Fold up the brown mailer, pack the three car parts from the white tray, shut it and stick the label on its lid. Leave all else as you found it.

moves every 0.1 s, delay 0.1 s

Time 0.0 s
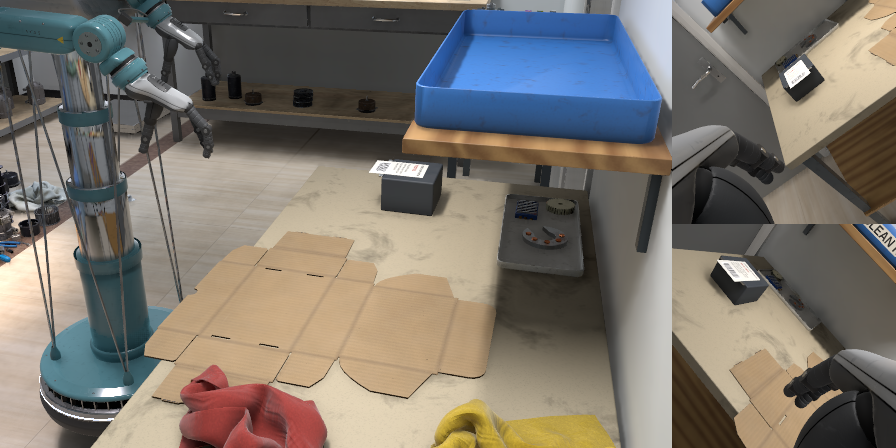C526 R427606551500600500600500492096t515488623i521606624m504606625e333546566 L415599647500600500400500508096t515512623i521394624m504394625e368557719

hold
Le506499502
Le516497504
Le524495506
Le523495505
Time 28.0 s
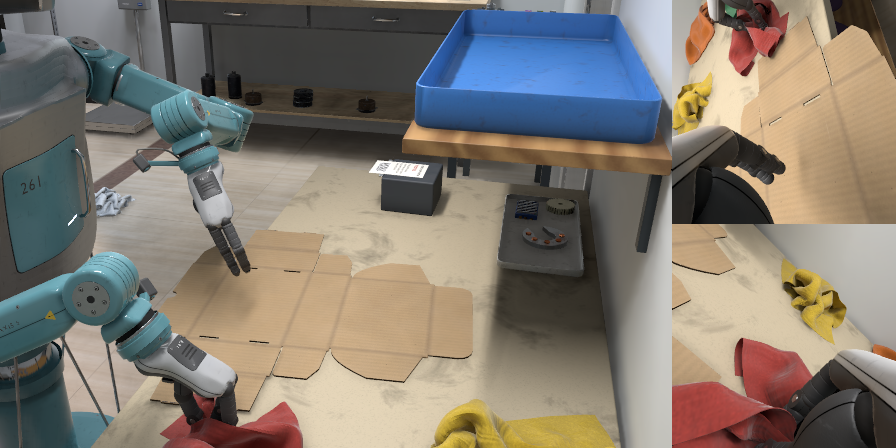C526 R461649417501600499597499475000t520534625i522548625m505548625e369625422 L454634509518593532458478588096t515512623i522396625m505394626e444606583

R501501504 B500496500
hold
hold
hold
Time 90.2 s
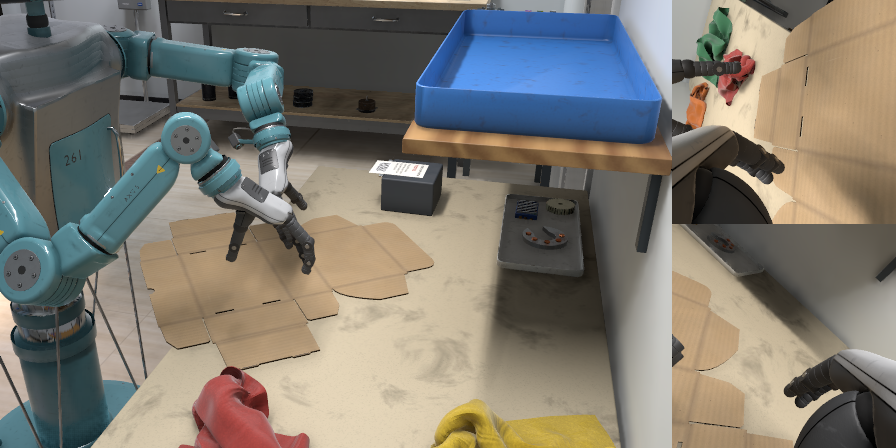C526 R474627485499600507599502483096t515488623i521606624m504606625e396623467 L481633530545589508512486598096t515512623i521395624m504394625e456588620

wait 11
R503507493504493500500 L506503493500492503500
R507516486509485501500 L514507486501483505500
R512525477514477503500 L521511477502474508500
R514531474516473502500 L524515475502470509500
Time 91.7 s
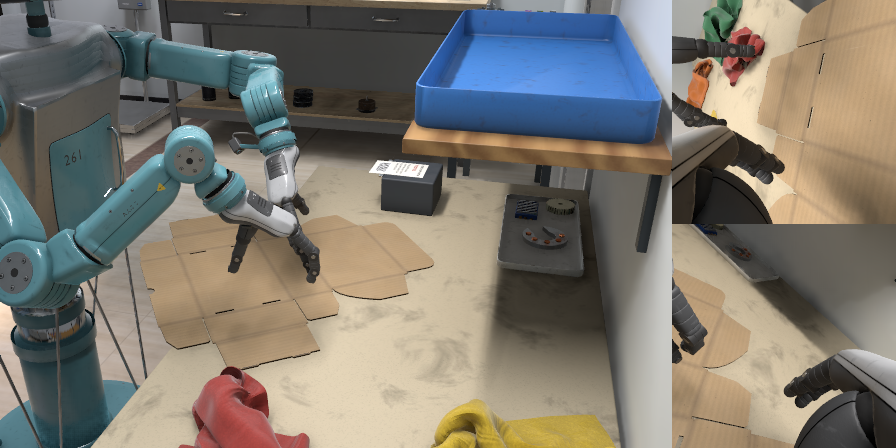C526 R476632482496599515600504498096t515488623i521606624m504606625e394623465 L485635526538591515496485599096t515512623i521395624m504394625e455589615

R510539480513478500500 L518525481501476507500
R504543488507487500500 L511534489501486504500
R499534495503495500500 L505530497500494502500
R495519497 L501518501
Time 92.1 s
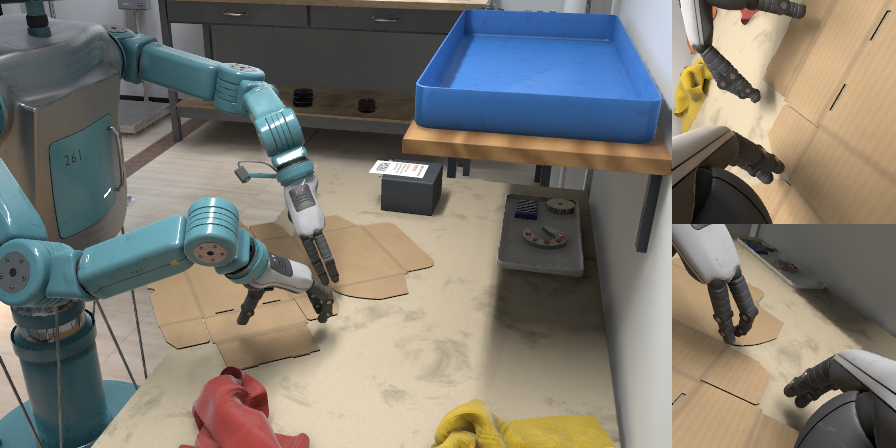C526 R479648475488595529596504526096t515488623i521606624m504606625e395622465 L491646520523594526469481593096t515512623i521395624m504394625e450592598

R490507500500504500500 L499508502
R486502503499507500500
R484501507499511500500
R483501509500514500500 L500502500
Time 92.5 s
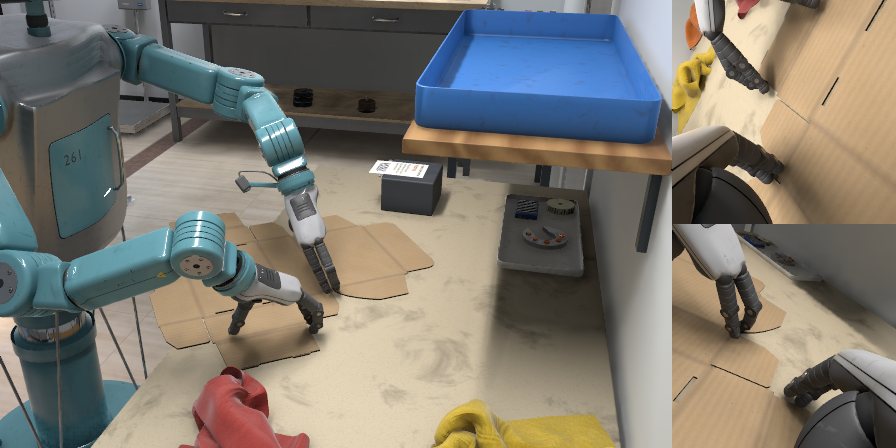C526 R475650476491595529598503519096t515488623i521606624m504607625e390626464 L491649520523594525469482593096t515512623i520395624m504394625e450594598

R484501512500515501500 Li501499500
R485501513500515501500m500497501 Li501499500
R486501515500515501500
R486501515501515501500m500496501
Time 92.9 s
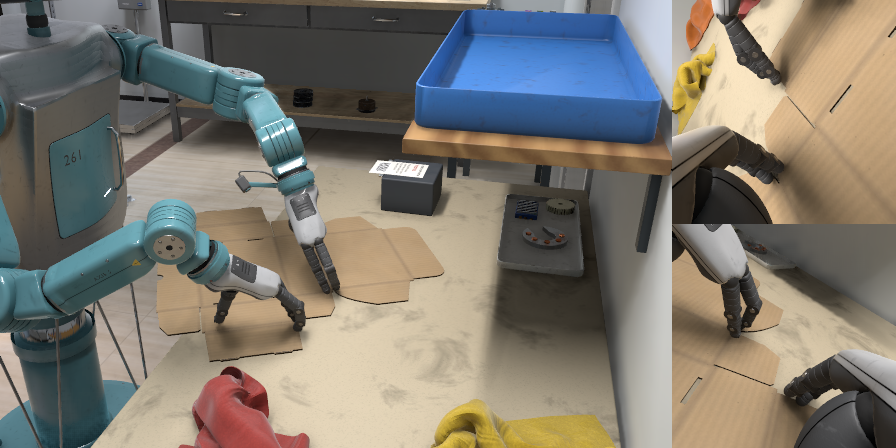C526 R468650481498595530600503497096t515488623i521606624m504609625e381633465 L491649520523594525469483593096t515512623i521394624m504394625e450594598

R487502516501515501500
R489502517500516501500m500495501
R490502518500515501500
R491501516500514501500m499495501
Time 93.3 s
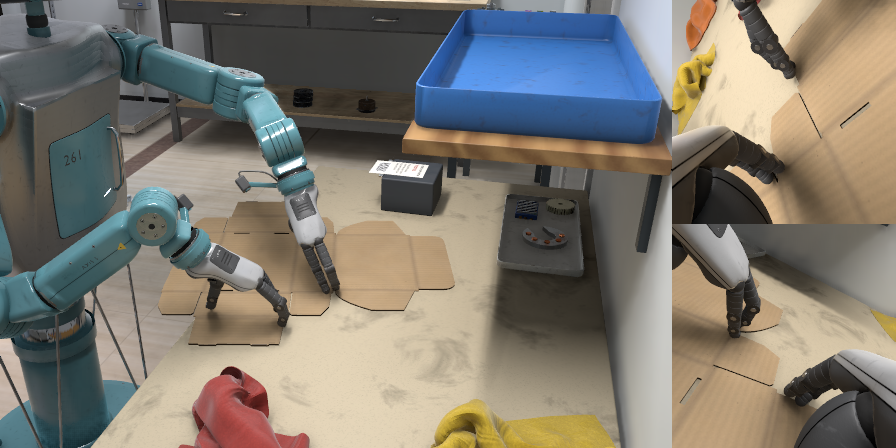C526 R463650488505595530597503474096t515488623i521606624m505608625e375638468 L491649520523594525469483593096t515512623i521395624m504394625e450594598

R494501510500509501500m499495501
R498502504
hold
Li500499499
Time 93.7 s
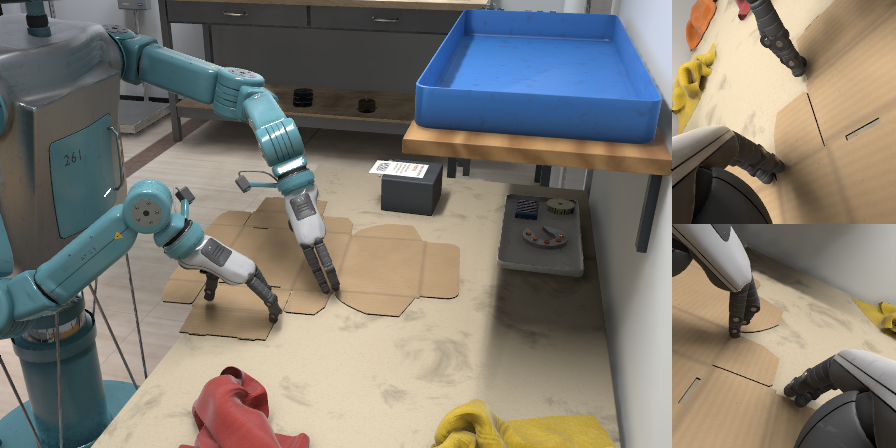C526 R461650491508595529593503464096t515488623i521606624m505607625e373641472 L491649520523594525469483594096t515512623i521395624m504394625e450594598

Rm499495501
hold
Li500498499
hold
Li500497499
hold
Rm498495501
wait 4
Rm499494501
hold
R500502500501500501500
hold
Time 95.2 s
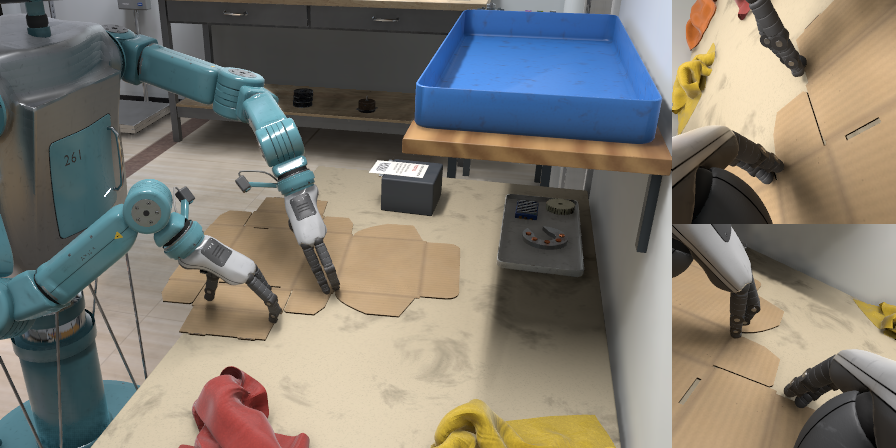C526 R461650491508595529593503464096t515488623i521606624m504607625e373641472 L491649520523594525469483593096t515512623i521393624m504394625e450594598

R498502501
R496502502
R494502503 Li500500499
R494502503 Li500501500
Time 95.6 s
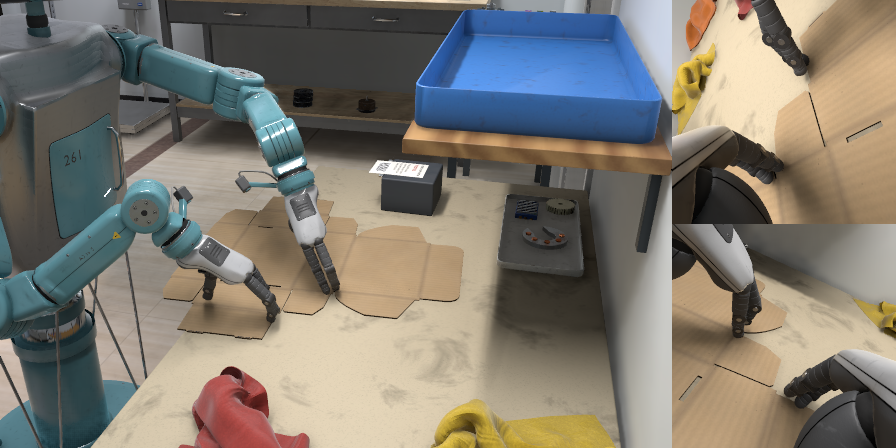C526 R460650492509595530593503464096t515488623i521606624m504606625e372641472 L491649520523594525469483593096t515512623i521393624m504394625e450594598

R496502502
hold
Rm499496501
hold
hold
Li500498499
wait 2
Li500497498
Rm498496500
Li500497498
Li500496498
hold
Li501495497
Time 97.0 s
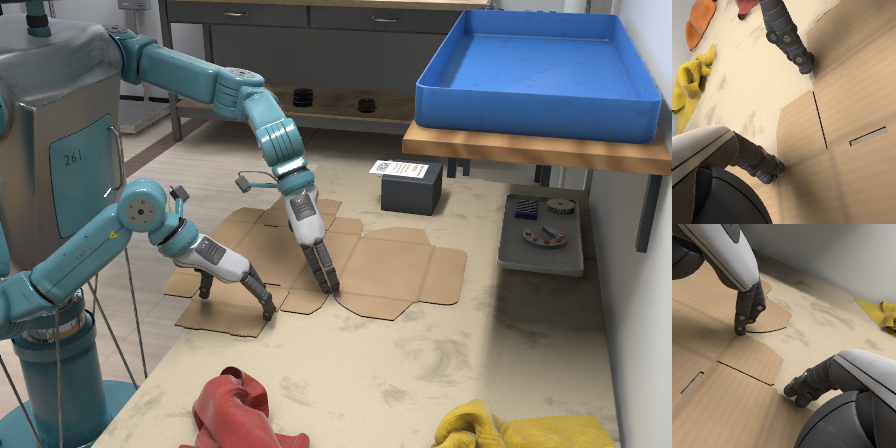C526 R459650493508595530593503464096t515488623i521606624m504606625e371642472 L491649520523594525469483593096t515512623i521395624m504394625e450594598

Li501494497
Rm499496501 Li501494497
Li501494497
hold
Li500494497
R500501500e499495491 Li500494497
Re498486477 Li500494497
Re497478468
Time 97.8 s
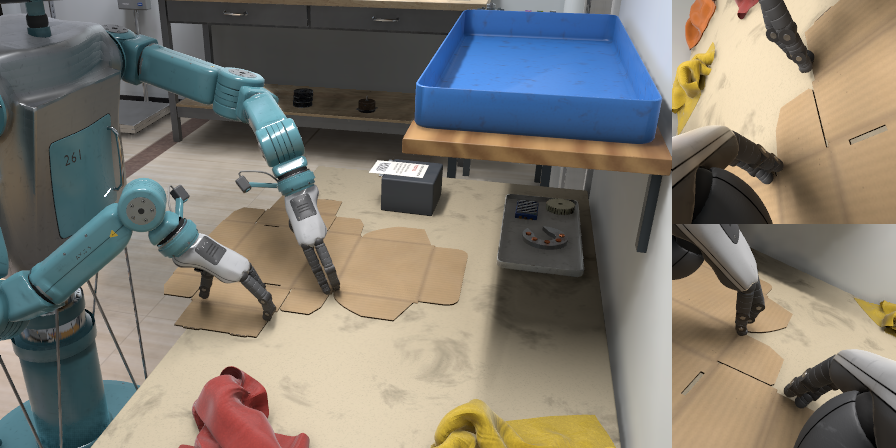C526 R459650493508595530593503464096t515488623i521606624m504606625e371641471 L491649520523594525469482593096t515512623i521392623m504394625e450594598

Rm499497501e498475467 Li501495497
Re499473469 Li501495497
Re500472472
Re501471475
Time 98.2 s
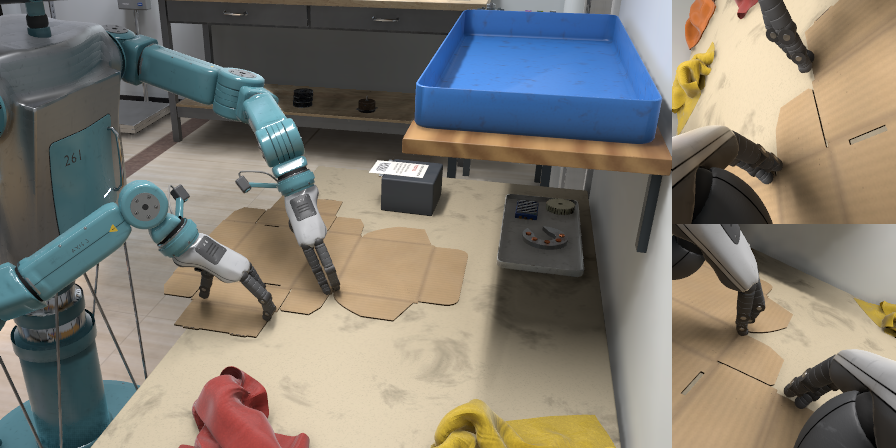C526 R459650493508595529593503464096t515488623i521606624m504606625e371631458 L491649520523594525469482593096t515512623i521392623m504394625e450595598

Re501477481
Rm500497501
hold
Li501496497
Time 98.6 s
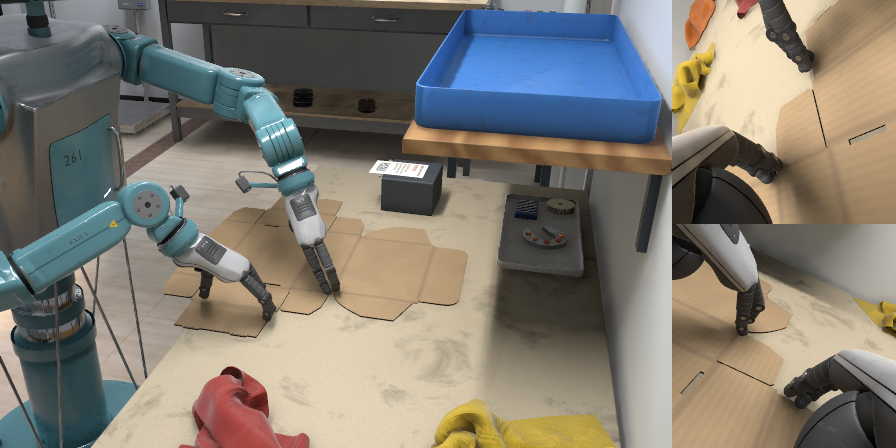C526 R459650493508595530593503464096t515488623i521606624m504606626e371622450 L491649520523594525469482593096t515512623i521392623m504394625e450595598

R500502500m499498501 Li501496498
hold
Rm499498500
Li501497498
Li501497498
Li501497498
Rm499499500 Li501497498
Li501497498
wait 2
Rm499499501
hold
R501500500t500502501i500497501m500498501 L500500501
R504494498501500501500t500508501i500492501m500499500 L499491502
R509488496503501501500t500512501i500489501m500500499 L496482505500499500500e506488509
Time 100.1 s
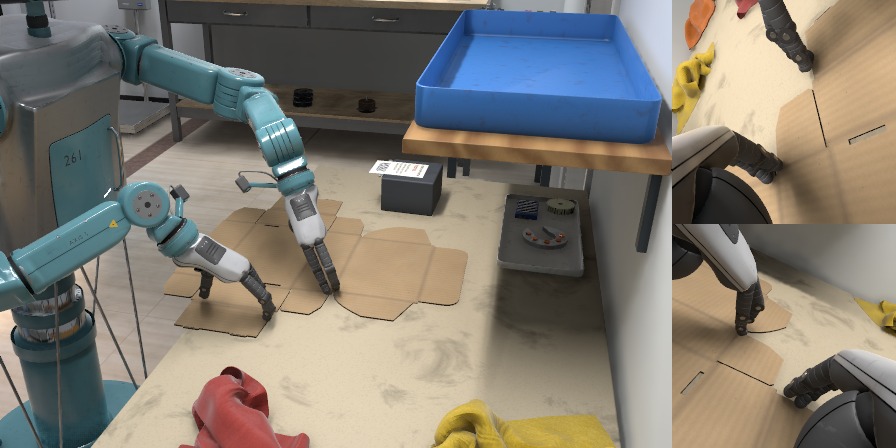C526 R459650493508595530593503464096t515489623i521604625m504606626e371622450 L491649520523594526469482593096t515512623i521392623m504394625e450595598

R516486492511504502500t500513501i500488500m500501500 L484484516497498499500i500499500
R521489487520506503500i500496500m500501500 L471494529495497498500i500501500
R525490484525508503500i500496500 L464501538493496498500
R526491483526509504500t500505499i500507501m500499500 L461502540492495498500i500502501
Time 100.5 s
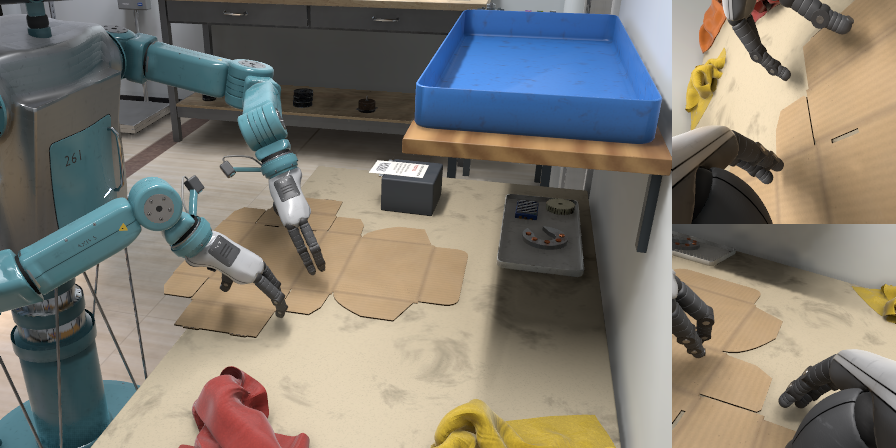C526 R466645489507588548591515460081t515503627i521592626m504606625e374621450 L483644528525595522465488593096t515512623i522393624m504394625e454593609

R525492483527510504500t500511498m500496501 L459503541492495498500
R525493483528510504500t500495499i500499499m500496500 L459504541492495498500
R523496484528508508500t500496499i500492499m500492500 L469508532493496499500
R522498488529505512500i500493499m500489500 L481513520494497499500e493512525
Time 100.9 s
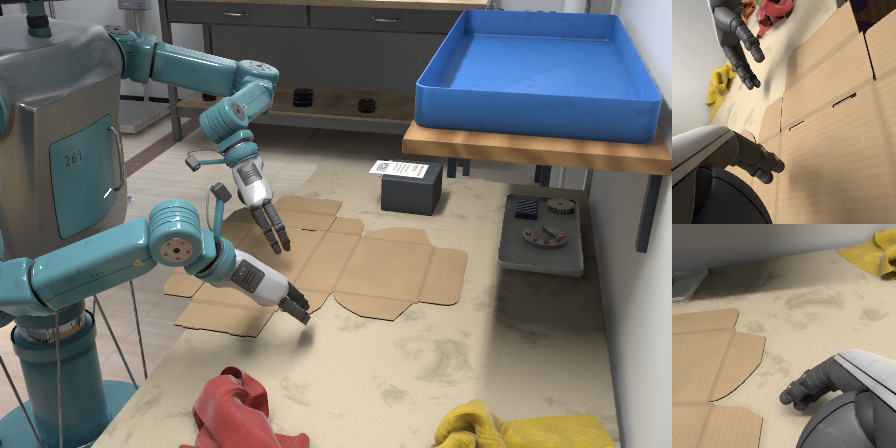C526 R477641483510562578583538459077t515506625i521594627m504602626e380622453 L466645545527596512459501591096t515512623i522394624m504394625e454599632

R519500493529503515500i500499499m500489500 L491515510491499497500
R517501499526501516500t500507500i500498500m500499500 L496513504487500494500
R514502511519500514500t500517500i500490500m500498500 L498508502485500493500
R512502523512500511500t500499500i500499500m500497500 L499503502485500493500
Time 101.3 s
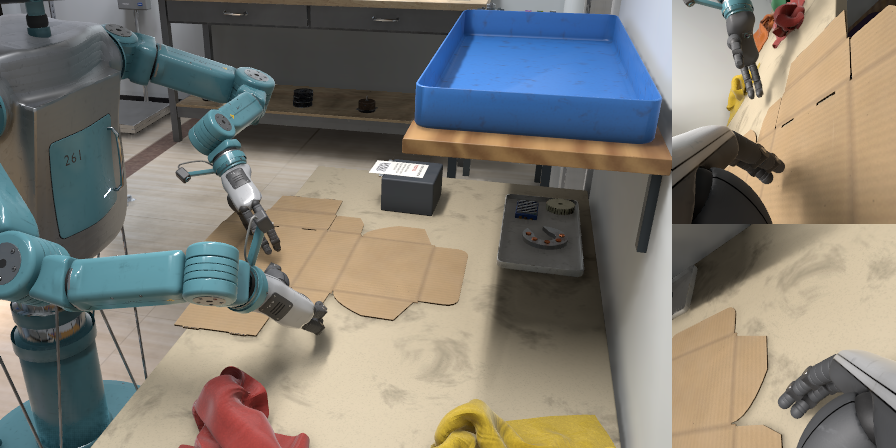C526 R485639483502528596570568478069t515507624i521589626m504593626e394617460 L463650548533594497458517589096t514513622i522395624m504394625e450606642

R510502532506501506500 L500503502489500495500
R508501539i500505500 Lt502498501
R507502542500500501500
R507501542 L501503499499500500500t503497501
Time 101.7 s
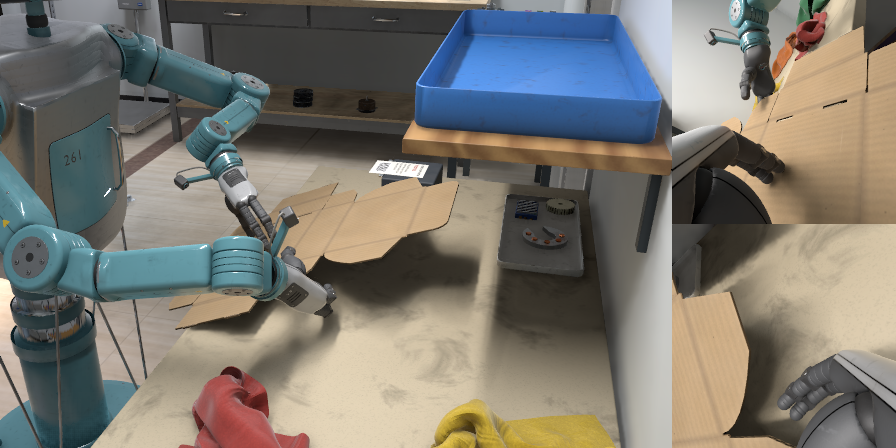C526 R488639497501521598564575484070t515505624i521589626m504590626e400618466 L462650548538591486459530586096t513514622i522395624m504394625e446611648

R507501537 Lt504496501
R505500529
R503500516
R501501505 Lt504495502
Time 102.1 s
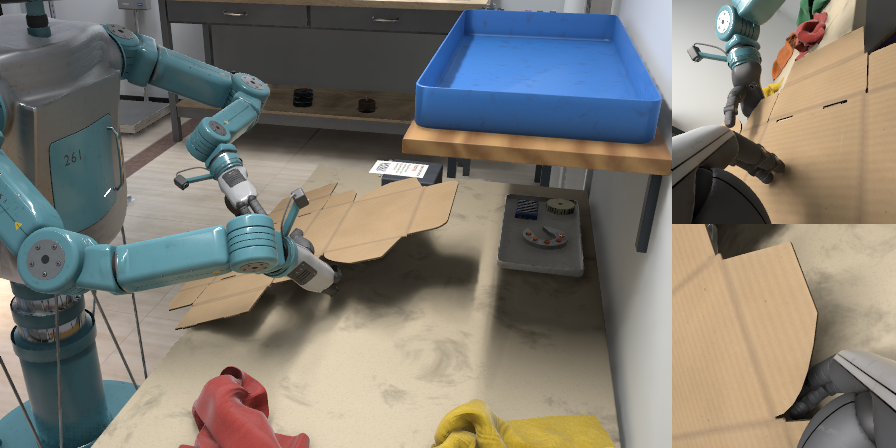C526 R490639512500521598564575484070t515504624i521589626m504590626e401621472 L462650548538591486459530586096t514514622i522395624m504393625e446611648

hold
Lt504495501
L502503500
Lt504494501
hold
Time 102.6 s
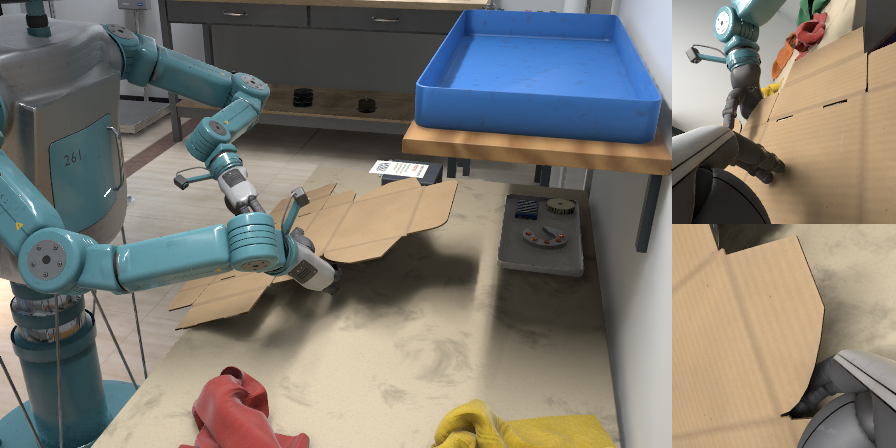C526 R490639512500521598564575484070t515504624i521589626m504590626e402622472 L462650548538591486459530586096t515513622i522395624m504393625e446611648

R501500499
hold
Lm499501501
Lt502496501
hold
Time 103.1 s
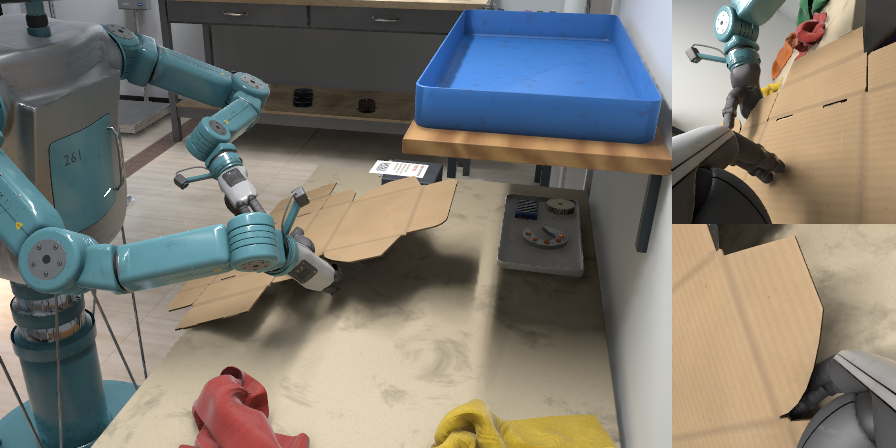C526 R490639512501521598564575484070t515504624i521589626m504590626e402622472 L462650548538592486459530586096t516512622i522395624m504393625e446611648

Lm500501500
L502504499500500500500m500501500
R495499501500500499500 L503504498509500504500t502496501
R489496502500500498500 L503505498521499509500m500501500
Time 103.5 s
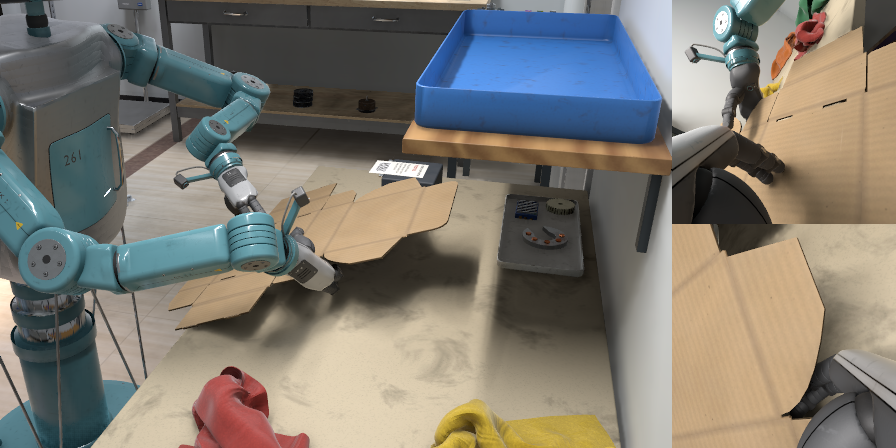C526 R490639512501521598564575484070t515504624i521589626m504590626e402622472 L462650548537592488459528587096t516511622i522395624m504393626e446610648

R485495502500500498500e484507489 L502506498529500511500
R484492503500499496500 L500505499530500512500t499499501
R481492505500498490500i501499500 L500506501522500510500t498502500
R478492505500496483500i501497500 L499508503512500506500t498503500m502503501
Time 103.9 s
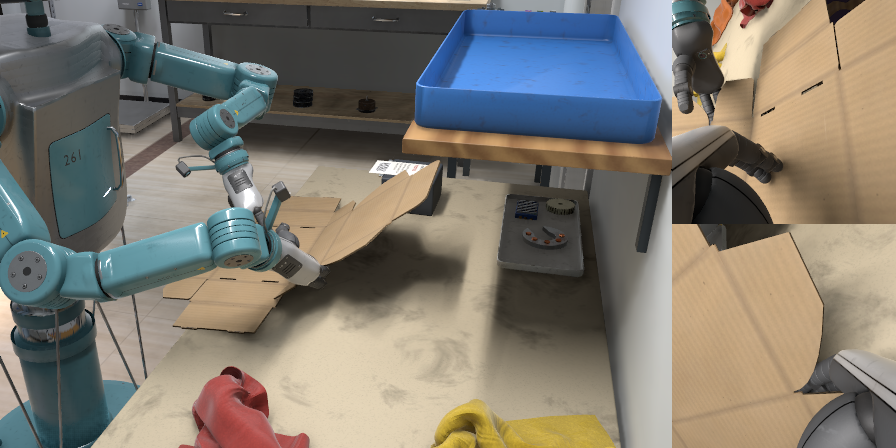C526 R484636513501521598568571484073t515504624i520592625m504592626e396625469 L462649548523595522457490590096t517509624i520392623m502391625e453601633

R475495506499496477500i501496500m500496499 Lt498503500m502504501
R473499506499498474500i501495500m500494499 Li502504502m502504501
R474504506499499474500m500493499 Li502505502m502504501
R477507505498499475500i500496500m500492499
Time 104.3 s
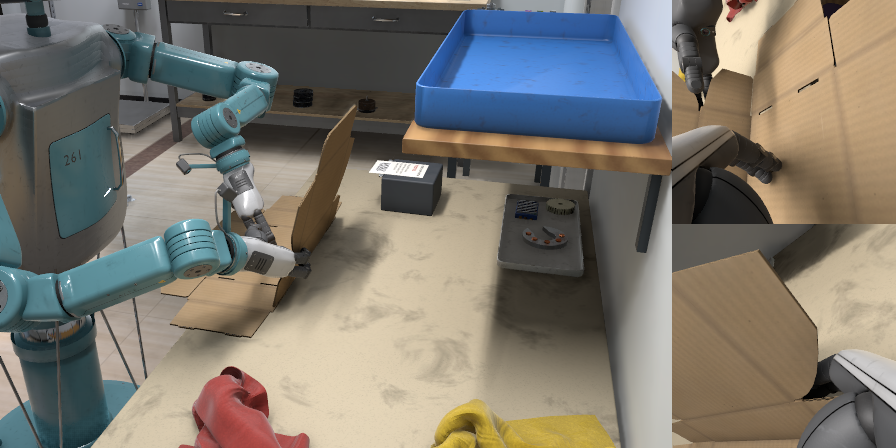C526 R474635515505521598588545486074t515504624i522591625m504595625e381633466 L462650548522594525458486590096t515512623i520391623m504393625e454599630

R479510505497499477500m500491500 L501508503505499502500i502506502
R481511505497499480500m500491500 Lm502503500
R498507499497503492500m500490500 Li502506502
R520500491497508506500i499501500m500490500 Li502507502m501502500
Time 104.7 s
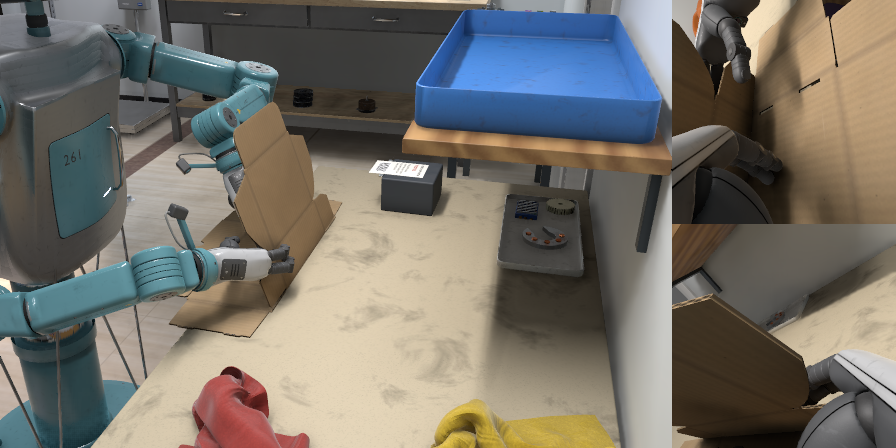C526 R466639516511523597598516485071t515504624i522587625m504592625e367641469 L462649548522594525458486590096t515512623i521392623m505395625e454599630

R531500482498508513500i500502500 Li502508503
R530505475499506512500 Li502509503m499500500
R522509469500504508500 Lm499499500
R512510466500502502500m500499500 Li502509503m499498500
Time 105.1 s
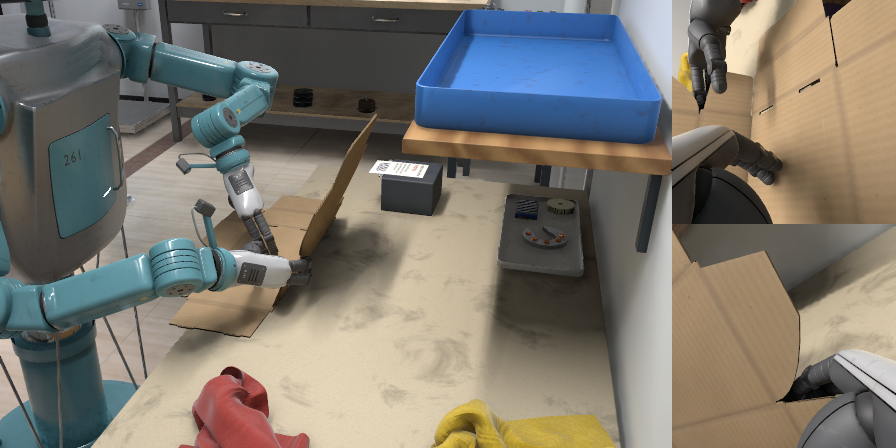C526 R477640509517527595593529475068t515504624i521589625m504584625e374638468 L462649548522594525458486590096t515512623i521392623m505396625e454599630

R500509468499499497500m500503500 Li502510503m499498500
R489507473498498492500m500505500
R477504487497497488500m500505500 Li502511503
R469500504497496486500 Li502511504
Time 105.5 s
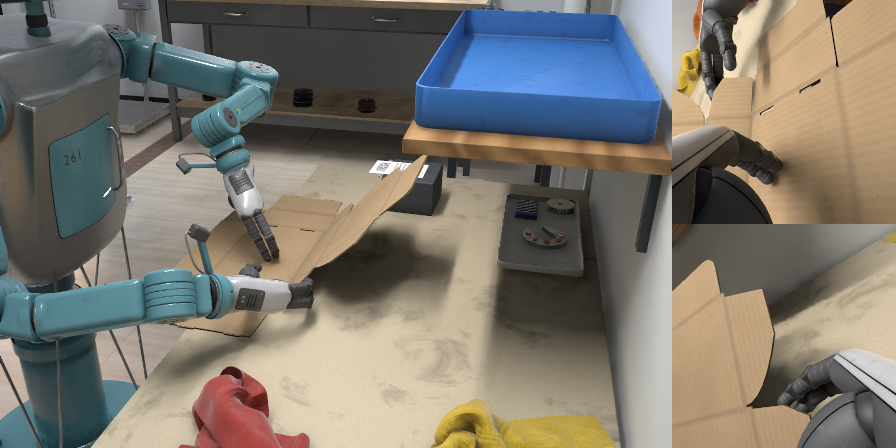C526 R476643496518527595595522476070t515504624i522590625m504587625e374636465 L462649548522594525458486590096t515512623i521392623m504394625e454599630

R472497521497496487500
R480497531498497490500i499498501 Li502511503
R492498538499497493500 Li503512503
R502499540500498495500
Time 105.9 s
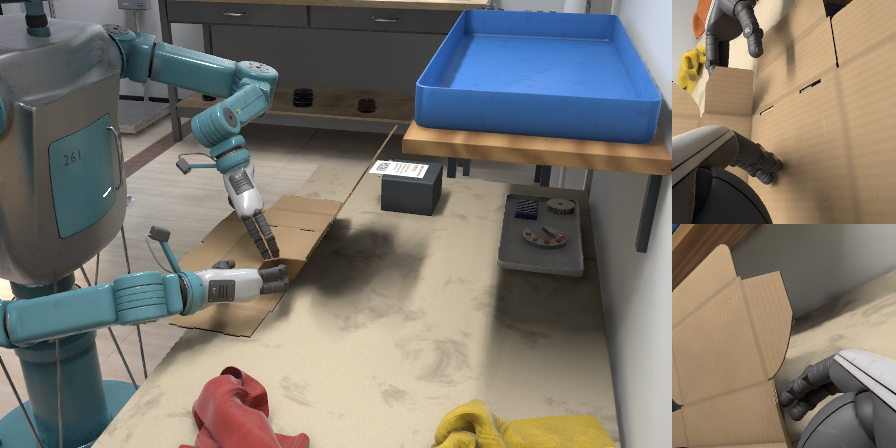C526 R465642505518528594598504480071t515504624i521591625m504589625e362641467 L462649548522594525458486590096t515512623i521393624m504394625e454599630

R507500536500499497500i500497500
R507500527500499498500i500498500
R505500516 Li502513503
Ri500501500m500501501
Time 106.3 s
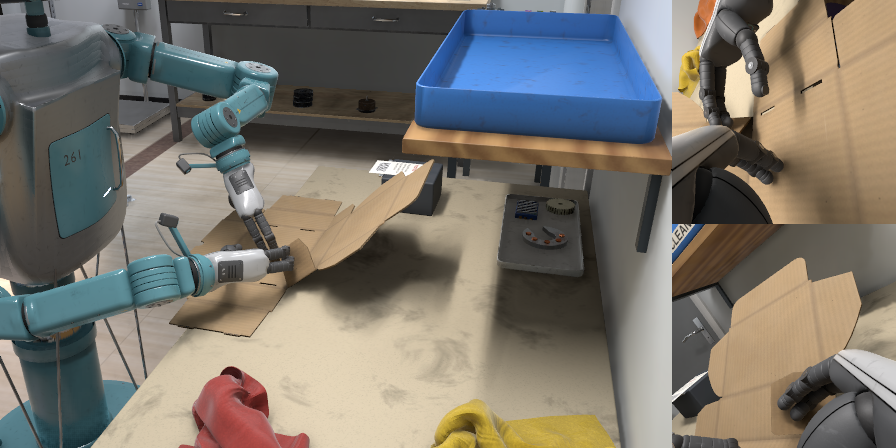C526 R467641519518527595598500482070t515504624i521588626m504589625e364645474 L462649548522594525458486590096t515512623i521393623m504394625e454599630

Li502515504
Li502517505
Rm500501500 Li502518505
Li502516504
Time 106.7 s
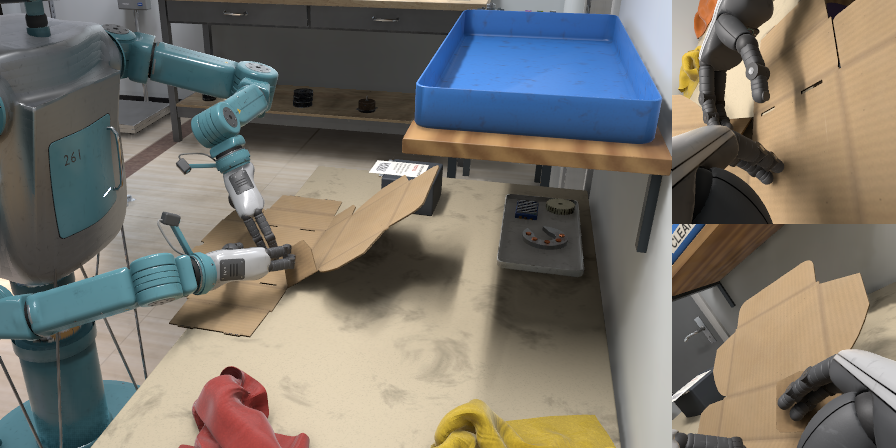C526 R467641519518527595598500482070t515504624i521589626m504589626e364645474 L462649548522594525458486590096t515512623i521394624m504394625e454599630

R496501496499501498500 L500508504
R487501490498505494500 L501503503504500502500e502495496
R475502487497509489500 L503499501505504502500
R462503490496511484500 L508496500506511502500
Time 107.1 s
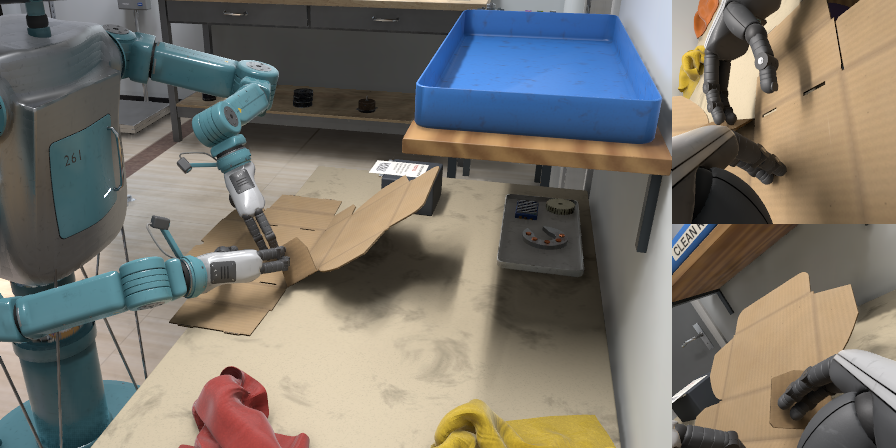C526 R464642516524528593597493477071t515504624i521589626m504590625e360646474 L463649548521594525458486590096t515512623i522401626m504394625e454598630

R453502498496513479500 L513494499507519503500
R449502506496514477500 L517494500508526503500i500503500
R447502511496514476500e437504573 L519495500508530503500i499492498
R447503512496513476500e447498589 L519496500508531503500i498486497
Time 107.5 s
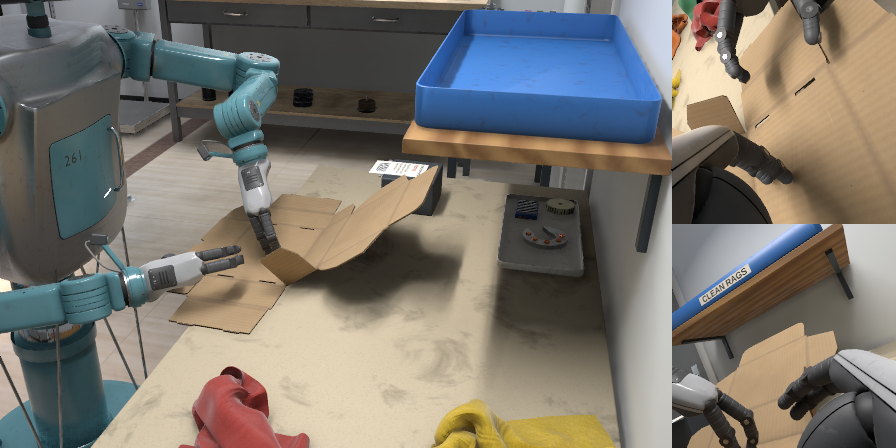C526 R445642516549523584585464461071t515504624i521589626m504590625e334649484 L468647548526593527488475596095t515512623i523410628m504394625e455594630

R454506511496512478500e462491581 L517498501507527503500i499487497
R469514508497510483500e481490556 L512503502505518502500i499493498
R482522506498507488500e495495533 L507507503503510501500i500498499
R491527505499505491500e503500515 L503511504
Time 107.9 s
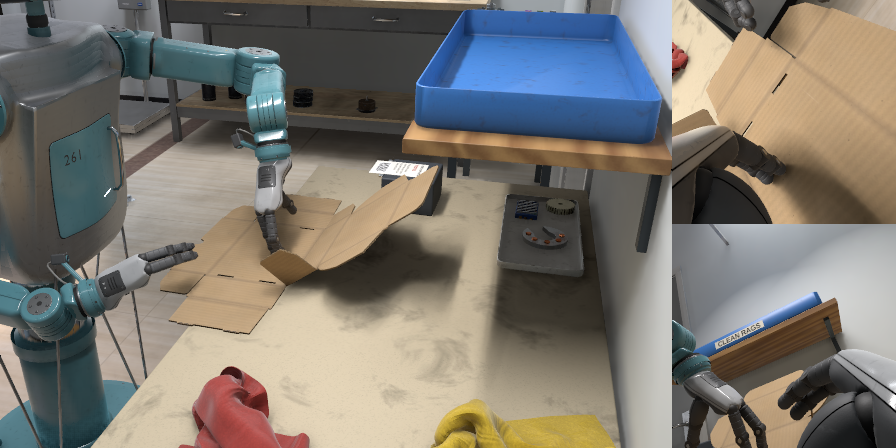C526 R429646519567511574564441451071t515504624i521589626m504590625e316646515 L475646548531592526520467592096t515512623i521397625m504394625e456590628

R503523504499503494500e508504499 L502512504i500497499
R520511505e516509491 L501512504i501496499
R528498505e519510490 Li501496499
R524487504 Li501496498
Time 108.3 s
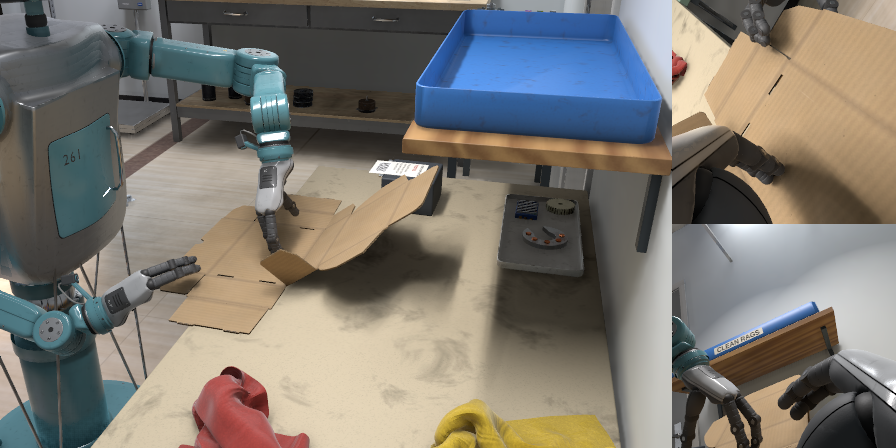C526 R432653521570506571557436449071t515504624i521589626m504590625e320647518 L475647549531592522523470593096t515512623i520396625m504394625e455591629

R516479502500499501500 Li502496498
R512473499499498501500
R513472498 Li502495498
R517472497498500502500t502504501 Li503494498m500499500
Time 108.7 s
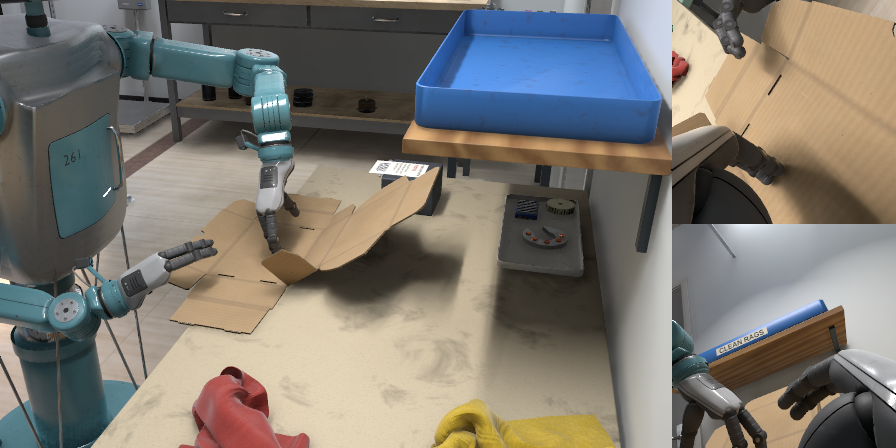C526 R438644522568509572559436452075t513500624i521589626m504590625e324649513 L475647548531593522523471593096t515512623i519397625m504394625e455592629

R522475496497500503500t504506501 Li504493498
R527480495496500504500t504508501 Li505493498
R531487495495501506500t505511501 Li505494498
R533492496494501507500t505513501 Li506494498
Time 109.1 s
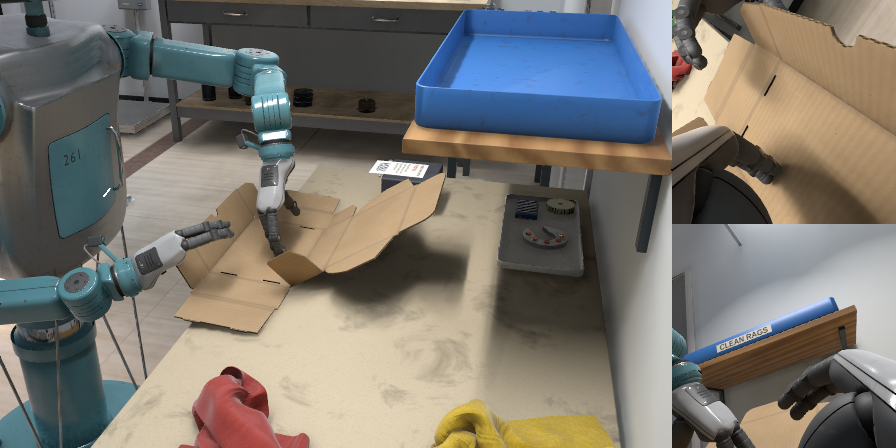C526 R447636520567516572563436456078t513497624i521589626m504590625e328650499 L476647549531593521522471593096t515512623i517394624m504394625e455591630

R531498496494500507500t504514501
R526505495494498507500t502514501 Li507497499
R523510495495498507500t500512501 Li507498499m502501500
R522511495495498508500t498510500 Li508498499
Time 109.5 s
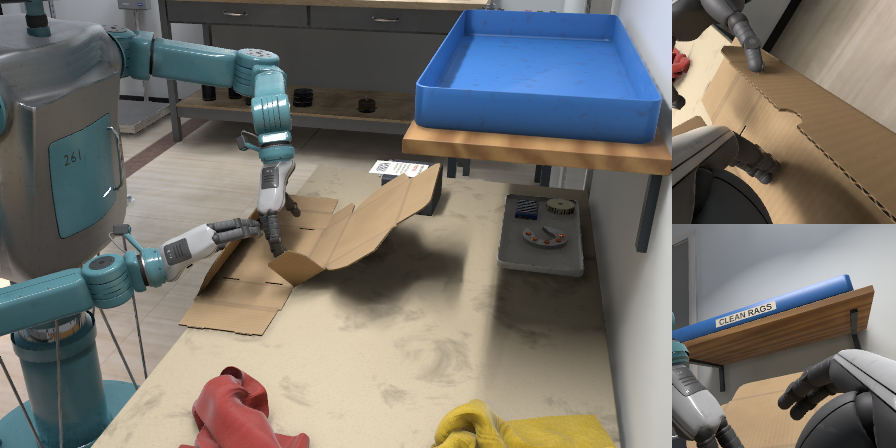C526 R458636519563529572570439463071t520504625i521589626m504590625e342645472 L476647549531592522521471593096t515512623i518392623m503393625e455592630

R511508496496498507500t496508500 Li508498500m502501501
R487500496499499504500t494506500 Li509498499
R467495497502499501500t492503500 Li509499500
R460498494503497501500t493499500
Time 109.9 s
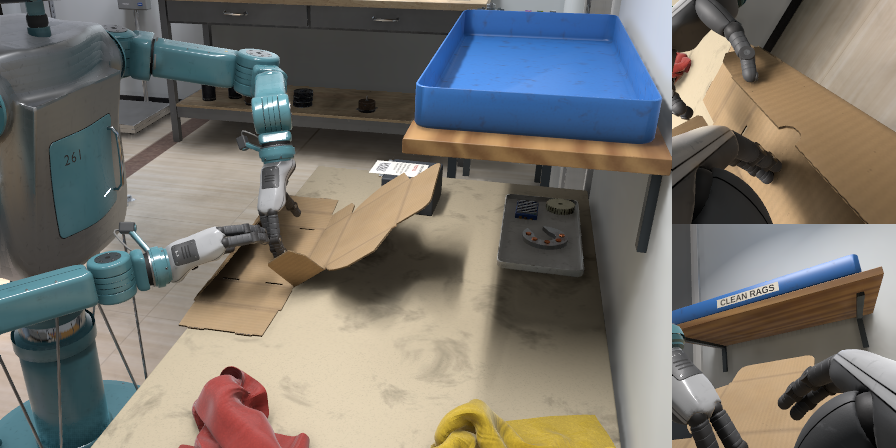C526 R457637518558536573576444467063t519512625i521589626m504590625e350634457 L476647549531592522521471593096t515512623i520392623m504394625e455592629

R463504487503495502500t494497500 Li509501500
R470508478503494503500t496496500e456509525 Li509501500
R481510471502493503500t499495500e473506519
R497508469502492502500t502495500e497503505 Li509502501
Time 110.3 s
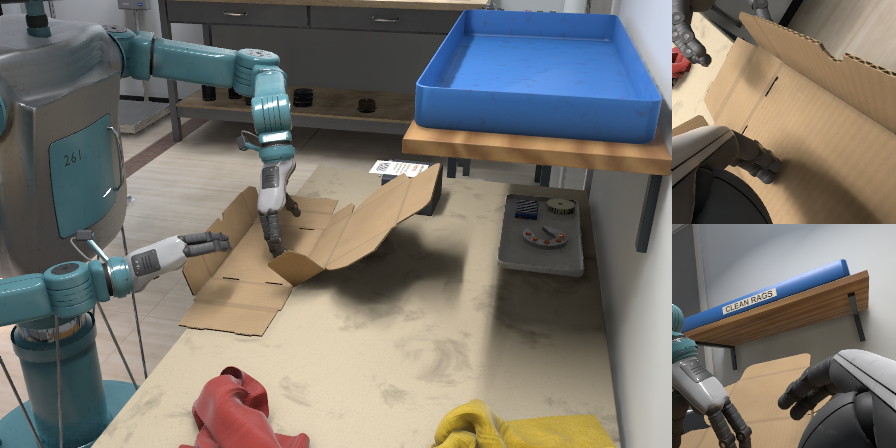C526 R442639511552535578580448470066t512509625i521589626m504590625e331636463 L476647548531592522521471593096t515512623i520392623m505394626e455592630

R514505477501492501500t503496500e519503495 Li508504502m499500500
R530501491500491500500 Li508504502
R536499508499490499500
R533499522499491498500 Li508504501
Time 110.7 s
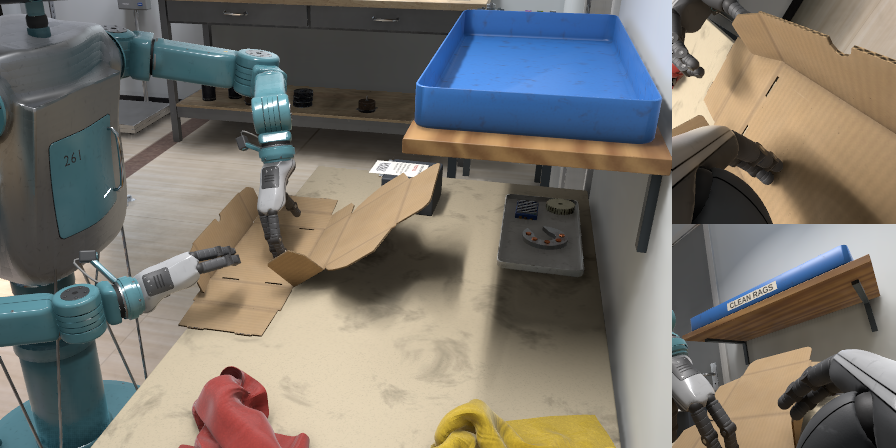C526 R449640505541534585584449480072t515503625i521589626m504590625e337638463 L476647548531592522521471593096t515512623i521393624m504394626e455592630

R524501532499492497500 Li508504501
R514503537498494497500t501502500
R505505536498497498500t501502499 Li508504502
R498504532
